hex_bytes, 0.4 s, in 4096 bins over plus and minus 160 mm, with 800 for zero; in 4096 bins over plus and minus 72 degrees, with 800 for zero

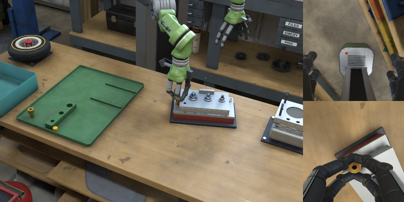R 119 892 1233, 0 100 0, 59 0 81, 0, tips 19 -2 144, 18 3 145, -18 5 145, -18 -4 145. L 387 849 1630, 0 100 0, -84 0 -54, 126, tips 18 74 147, 18 -74 147, -18 -74 147, -18 74 147. Base. Camera 984, 1 60 80, 100 -2 0

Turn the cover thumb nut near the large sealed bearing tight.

8117D97FF7FE7FCD8DFFF8057F48128008008008008008008008008007FE7FC800800800800000800800800800800800800800800800800800800800800
